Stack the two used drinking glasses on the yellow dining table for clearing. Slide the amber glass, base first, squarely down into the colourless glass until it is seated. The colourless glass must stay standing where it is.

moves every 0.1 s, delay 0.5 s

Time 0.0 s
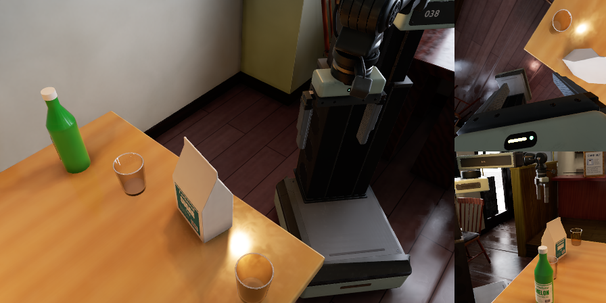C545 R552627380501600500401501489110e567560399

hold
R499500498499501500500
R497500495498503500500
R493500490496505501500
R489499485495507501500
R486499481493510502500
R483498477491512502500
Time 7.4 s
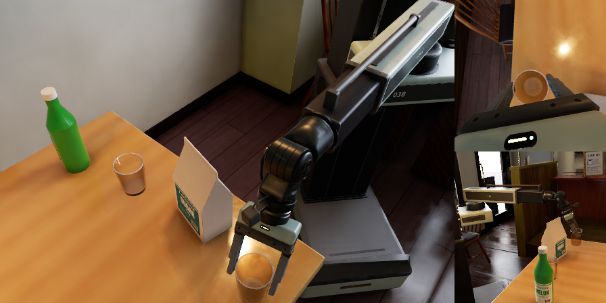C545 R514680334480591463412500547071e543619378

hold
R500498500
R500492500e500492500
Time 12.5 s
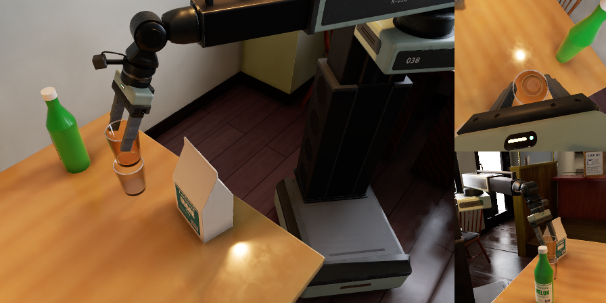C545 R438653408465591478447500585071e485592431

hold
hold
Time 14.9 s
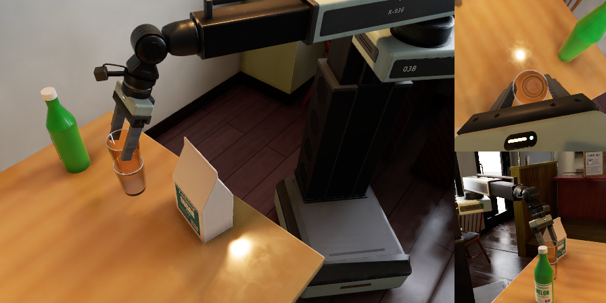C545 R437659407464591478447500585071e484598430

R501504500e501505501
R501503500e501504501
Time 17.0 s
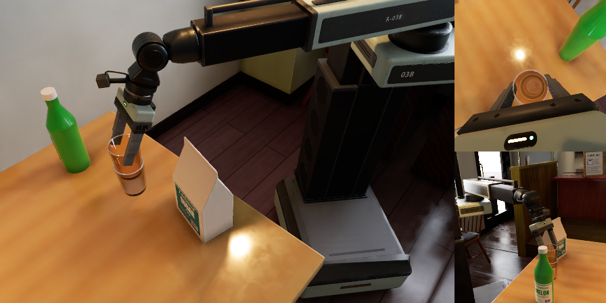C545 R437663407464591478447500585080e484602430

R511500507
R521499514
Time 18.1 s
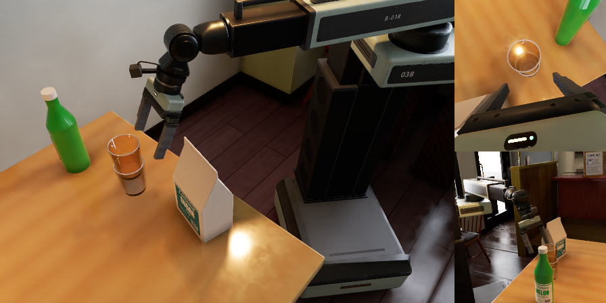C545 R455663418464591478447500585110e502602441

hold
hold
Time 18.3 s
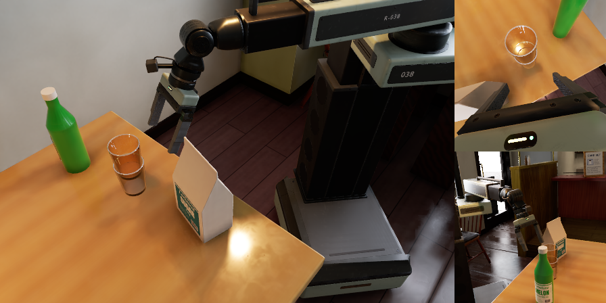C545 R462663422464591478447500585110e509602445

hold
hold
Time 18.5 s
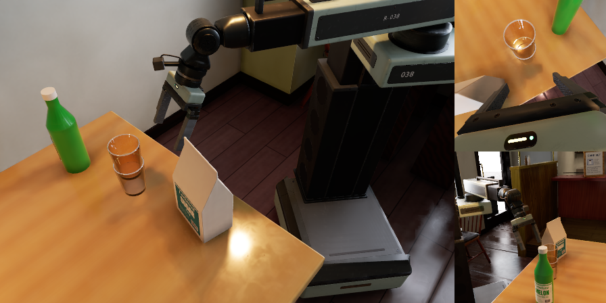C545 R464663424464591478447500585110e511602446

hold
hold
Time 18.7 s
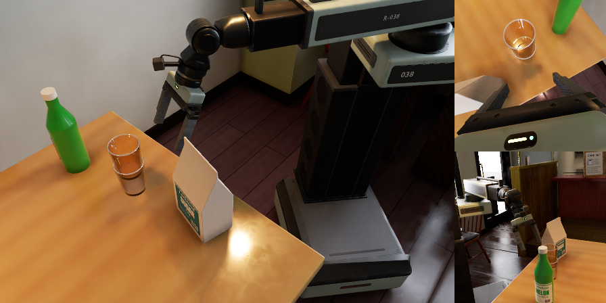C545 R464663424464591478447500585110e511602446

hold
hold
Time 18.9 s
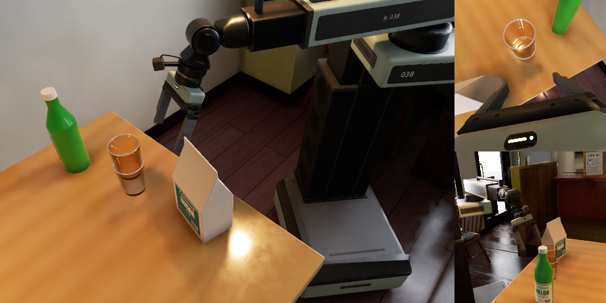C545 R464663424464591478447500585110e511602446

hold
hold
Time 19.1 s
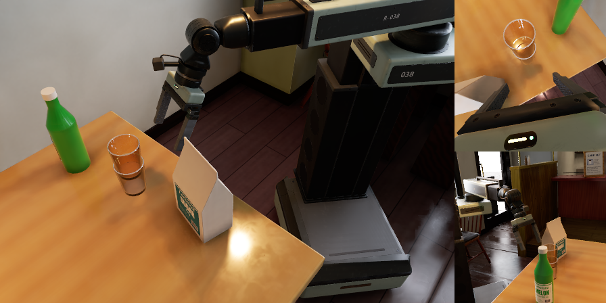C545 R464663424464591478447500585110e511602446

hold
hold
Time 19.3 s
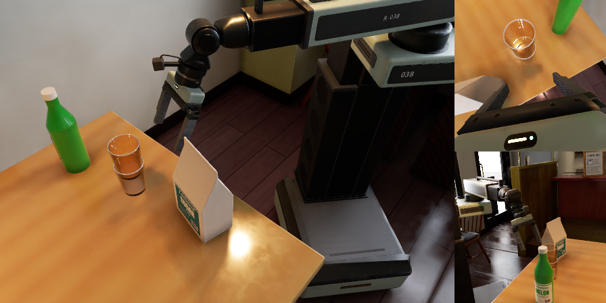C545 R464663424464591478447500585110e511602446

done
